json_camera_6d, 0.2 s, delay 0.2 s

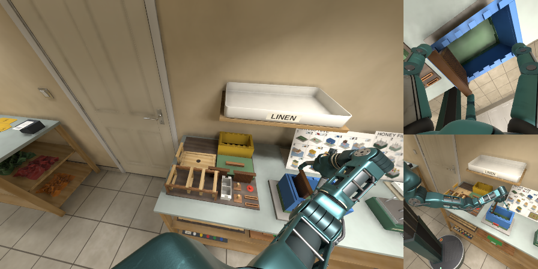R 520 214 606, 15 75 64, 34 57 -75, 148, tips 0 -83 152, 75 43 151, -69 40 153. Base. Head 55 42. Camera 1641, 0 -74 -67
{"arm": {"position": [0.520, 0.214, 0.606], "rotation": [0.928, -0.330, 0.171, 0.340, 0.569, -0.749], "gripper": 0.148, "thumb": [0.000, -0.083, 0.152], "index": [0.075, 0.043, 0.151], "middle": [-0.069, 0.040, 0.153]}, "base": [0.000, 0.000, 0.000], "head": [0.959, 0.732]}

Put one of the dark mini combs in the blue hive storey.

{"arm": {"position": [0.520, 0.243, 0.633], "rotation": [0.928, -0.331, 0.170, 0.340, 0.569, -0.749], "gripper": 0.135, "thumb": [0.000, -0.080, 0.153], "index": [0.076, 0.043, 0.151], "middle": [-0.065, 0.038, 0.154]}, "base": [0.000, 0.000, 0.000], "head": [0.959, 0.732]}
